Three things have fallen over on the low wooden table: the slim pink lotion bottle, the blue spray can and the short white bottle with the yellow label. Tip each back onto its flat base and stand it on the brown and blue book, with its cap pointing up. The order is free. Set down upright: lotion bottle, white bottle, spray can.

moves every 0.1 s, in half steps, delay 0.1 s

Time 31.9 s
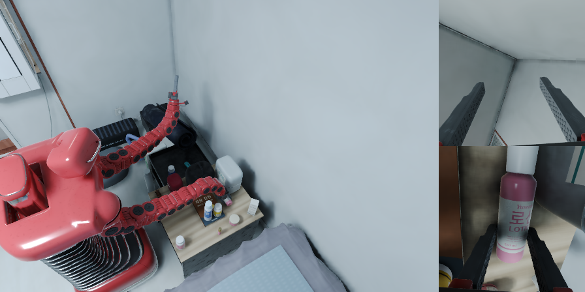C550 R540907474536593511579463548041e474835438 L451760611511417555495554584080e415826533

R500506500500500500490
R500506500500500500490
hold
hold
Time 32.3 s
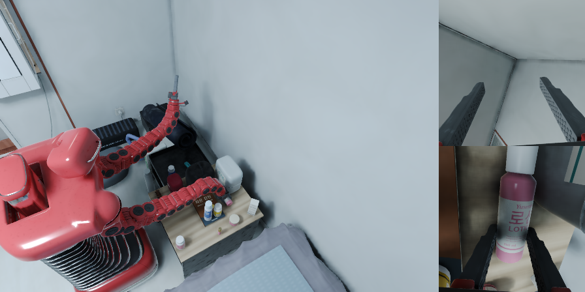C550 R540907474537592512579463548041e474836438 L451760611511417555495554584080e415826533

hold
hold
hold
R499496498
R493480494
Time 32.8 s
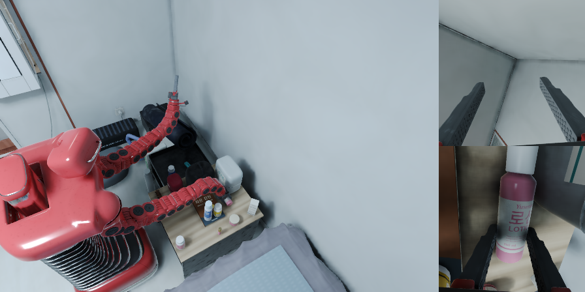C550 R540907474537592512579462548041e474836438 L451760611511417555495554584080e415826533

R482450489
R472416487
R468394488509508496500
R467382490521518491500e455500489 Le502498500
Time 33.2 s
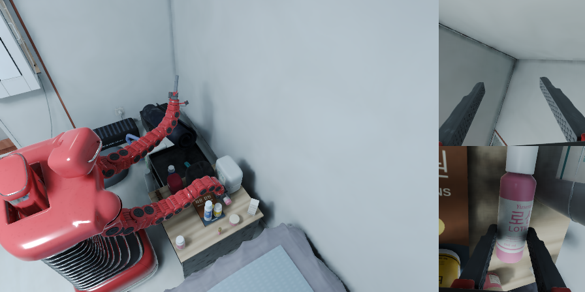C550 R537899472537592512579462548041e470840436 L451760611511417554495554584080e415826533

R467384494536528488500e436508493 Le502498500
R464382497556540483500e415518496
R451388496572550483500
R437418495578550486500 L499496498
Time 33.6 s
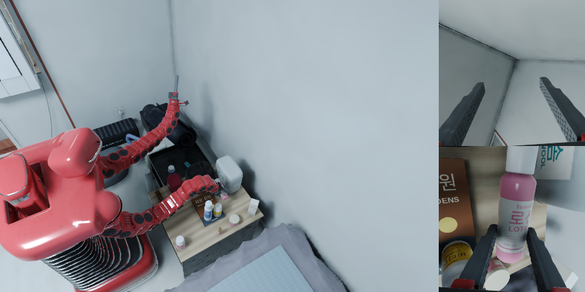C550 R529879472549583528581445520041e456844434 L451760611511417554495554584080e415826533

R417444494581548489500 L500498498
R397462491584542494500
R383480490585538496500
R382496487588534501500
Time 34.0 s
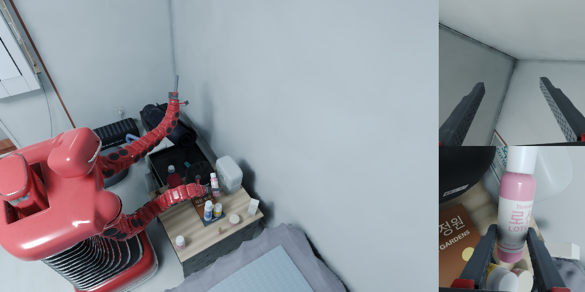C550 R516871471560564548579442479041e437852433 L451760611511417554495554584080e415826533

R394514486590530503500e321552464 L499498498
R413530485591526506500e349564444
R431552487590520510500e384580435
R451568488588514511500e419580445
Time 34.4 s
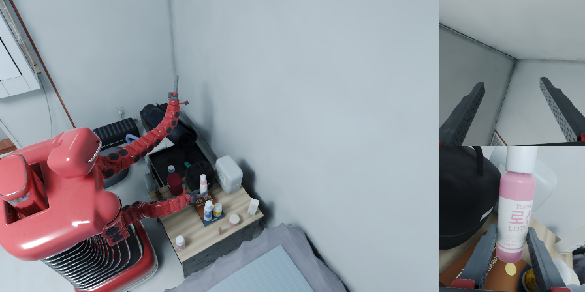C550 R499874470568537564574464443041e408861428 L451760611511417554495554584080e415826533

R467580490580510511500e449576463
R480584489562506509500e474572473
R488580489540504506500 L499496498
R492568492
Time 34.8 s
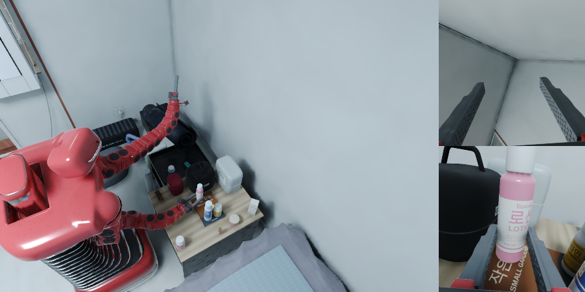C550 R494887469570512571572495430041e397874420 L451760611511417555495554584080e415826533

R495546495
R499524496
hold
hold
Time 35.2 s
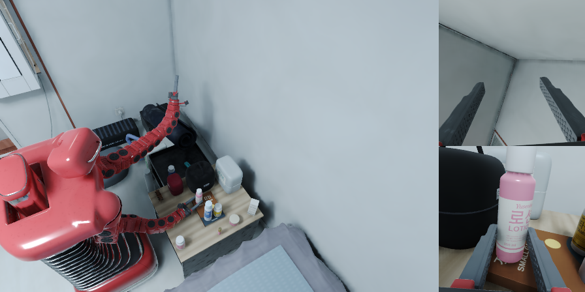C550 R493895469570509571571500430041e396881417 L451760611511417555495554584080e415826533

hold
R500500500
R500502500
R500504498
R500504498
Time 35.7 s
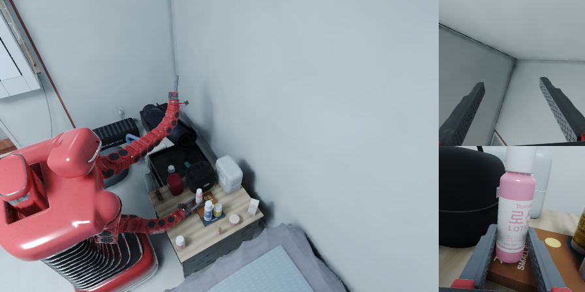C550 R493896469570509571571500430041e396881417 L451760611511417555495554584080e415826533

hold
R499502498500500502513
hold
hold
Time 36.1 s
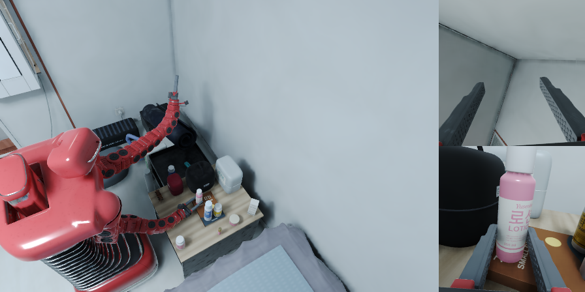C550 R493896469570508571572500430043e397882417 L451760611511417555495554584080e415826533

hold
hold
R500498500
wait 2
R489492487500500498526
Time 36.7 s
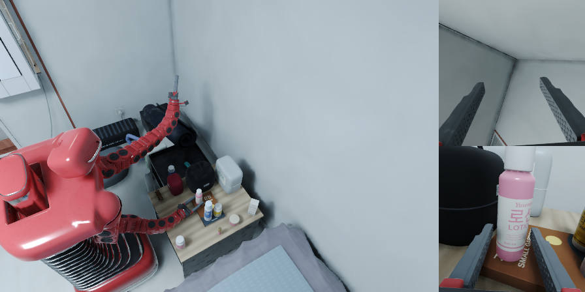C550 R493897469569509571572500430054e397881417 L451760611511417555495554584080e415826533

R474484473
R454468454
R437454439
R429438435
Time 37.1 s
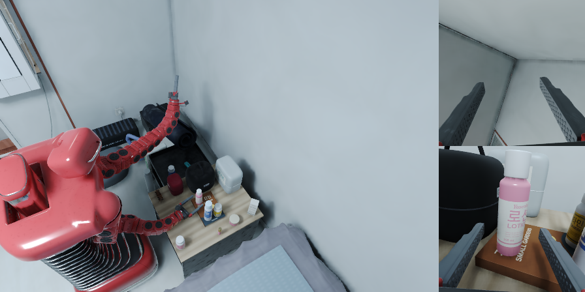C550 R487893462570509571571500430080e390878416 L451760611511417555495554584080e415826533

R435430437e439458479
R450440451502500500500e452468476
R467454465e469486474
R480472481e480498479
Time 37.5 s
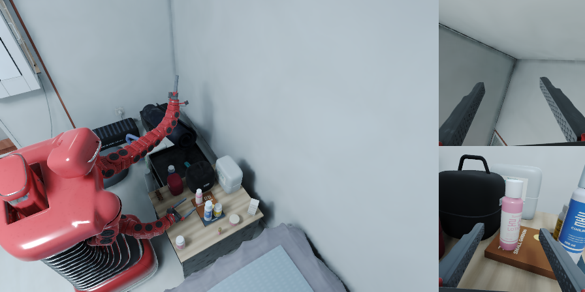C550 R479884454570510571571500430080e383873413 L451760611511417555495554584080e415826533

hold
hold
hold
hold
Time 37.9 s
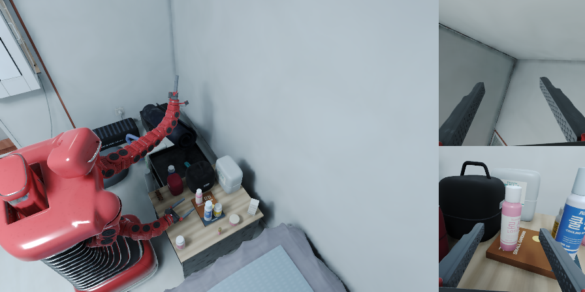C550 R477882452570509571571500430080e380873410 L451760611511417555495554584080e415826533

hold
hold
hold
hold
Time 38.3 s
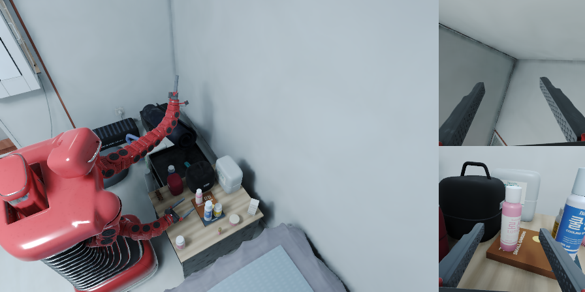C550 R477882452570509571571500430080e380873410 L451760611511417555495554584080e415826533

hold
hold
hold
hold
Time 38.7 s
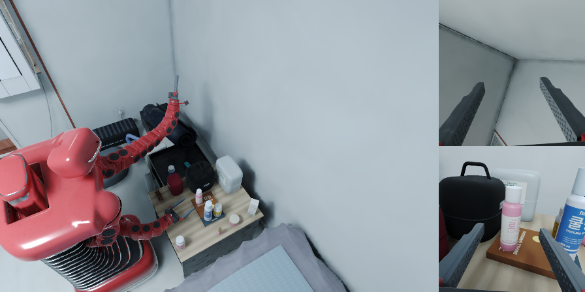C550 R477882452570509571571500430080e380873410 L451760611511417555495554584080e415826533

done
